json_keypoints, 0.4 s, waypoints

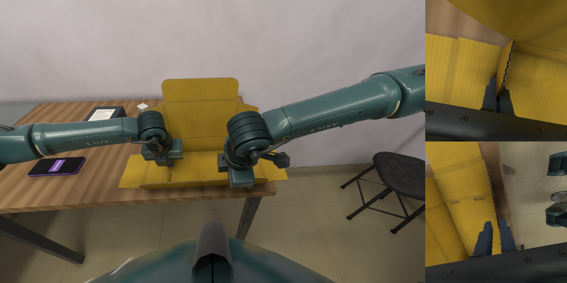R 377 -54 87, 27 2 -96, -96 -9 -27, 14. L 476 144 19, 26 1 -97, 5 -100 0, 2. Base. Head 0 44. Camera 110 0 473, 72 0 -69, 0 -100 0
{"right": {"points": [344.0, -56.1, 202.0, 393.0, -52.4, 91.2, 360.8, -55.3, 82.0]}, "left": {"points": [444.6, 143.0, 134.4, 476.4, 133.3, 18.6, 475.3, 155.5, 18.5]}, "base": [0.0, 0.0, 0.000], "head": [0.000, 0.769]}

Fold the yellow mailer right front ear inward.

{"right": {"points": [334.0, -129.5, 177.2, 374.0, -124.3, 63.7, 355.6, -130.6, 58.8]}, "left": {"points": [446.8, 143.8, 126.9, 476.6, 135.3, 10.6, 475.6, 155.3, 10.6]}, "base": [0.1, 0.0, 0.000]}
